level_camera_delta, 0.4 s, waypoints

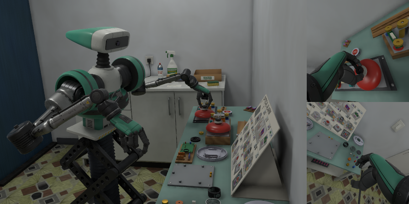R -98 455 999, 0 100 0, 92 0 -40, 49, tips 15 14 124, 24 79 125, 6 79 125, -10 40 66, -21 39 60. L 271 566 1827, -1 100 0, -100 -1 -8, 22, tips 16 -28 124, 24 -66 125, 6 -66 125, -10 -40 63, -21 -39 57. Base. Camera 648, -2 28 96, 100 7 0

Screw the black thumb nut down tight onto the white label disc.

R500500500500500500501t500500500i500500500m500500500l500500498 L500500501500610500485t500488497i499507498m500506498r500500496l501499497 B500500500
